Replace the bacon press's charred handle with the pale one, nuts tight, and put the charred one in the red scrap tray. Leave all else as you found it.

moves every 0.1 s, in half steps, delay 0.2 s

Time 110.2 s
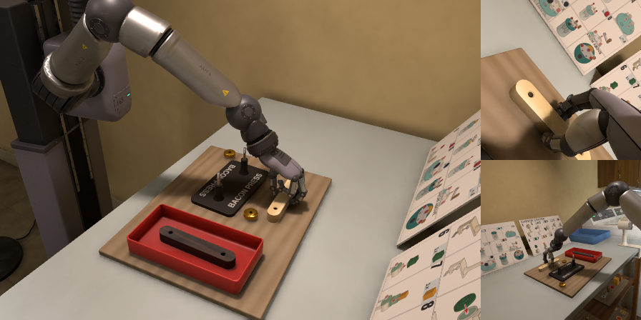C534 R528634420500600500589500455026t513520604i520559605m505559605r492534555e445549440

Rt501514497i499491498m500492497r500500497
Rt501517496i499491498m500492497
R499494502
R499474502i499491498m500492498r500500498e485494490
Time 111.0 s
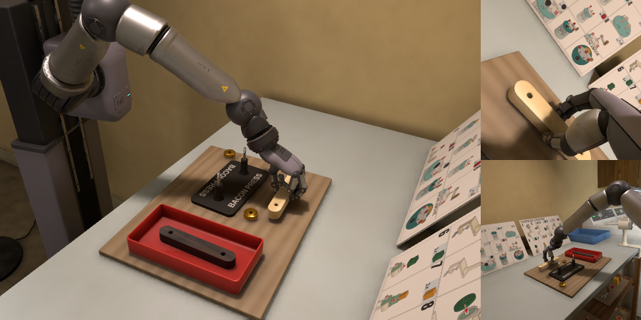C534 R528630420500600500589500455021t513522604i520555605m506556605r492534551e444548439

R447392523500504500500e423446509
R418400533500506500500e402438518
R396416544r500501499e390438526
R389444546499506502500e392446530
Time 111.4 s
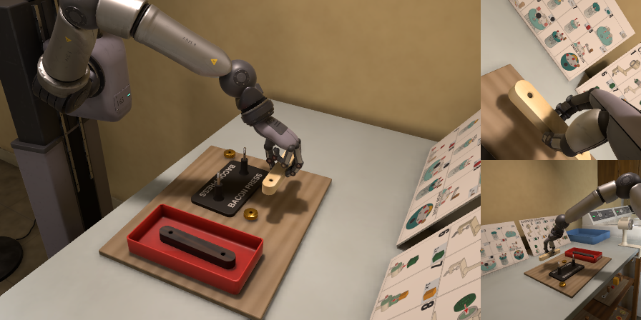C534 R524615421500600500588500453021t513522604i520556606m506556605r492534549e436542438

R396470544e402464515
R414498538502504504500r500501499e418498464
R440508526500504503500e434534414
R466506513500504500500e456542412
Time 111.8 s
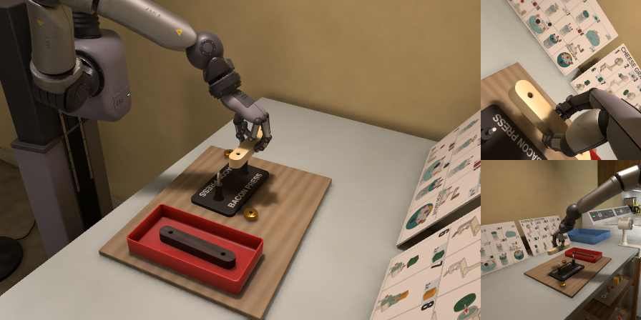C534 R508607428500600500587500451021t513522604i520556606m506556605r492535548e420534442

Re477534440
hold
hold
hold
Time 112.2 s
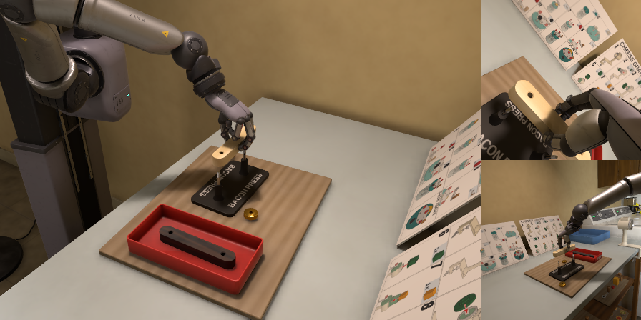C534 R502608430500600500586500449021t513522604i520556606m506556605r492536547e411538431

hold
hold
hold
R496506505
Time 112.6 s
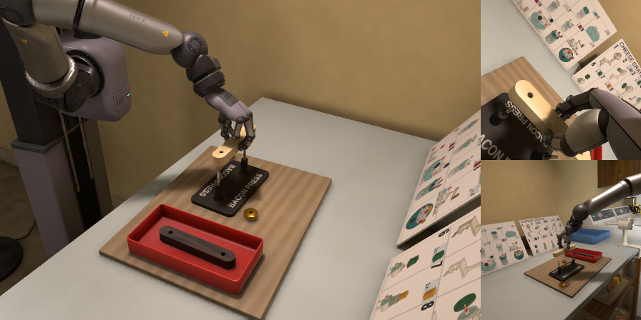C534 R502608430500600500586500449021t513522604i520556606m506556605r492536547e411539430

R491514505500502500500
R491522505
R493524505
R497524503
R500522503
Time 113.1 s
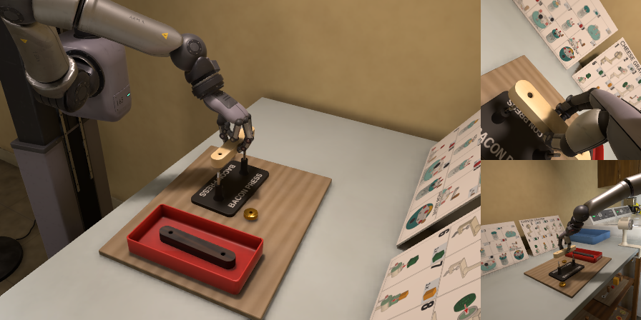C534 R501609430500600500586500449021t513522604i520556606m506556605r492536547e411539431

R500518503
R500514503
hold
R499504502
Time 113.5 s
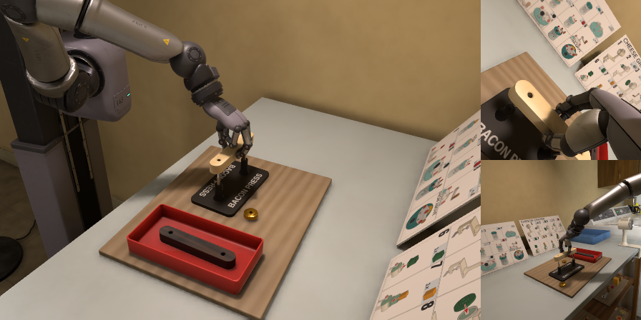C534 R501613430500600500586500449021t513522604i520556606m506556605r492536547e412538431

hold
hold
hold
hold
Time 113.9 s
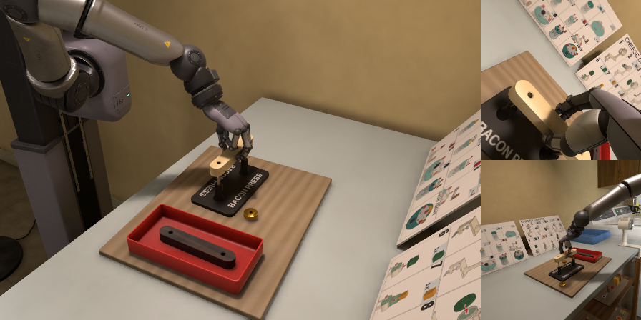C534 R501614430500600500586500449021t513522604i520556606m506556605r492536547e413538431

hold
R500500503
R500504503
R500510503
R499514502t503516495m499491496
R499514502
R499514502
R500514503
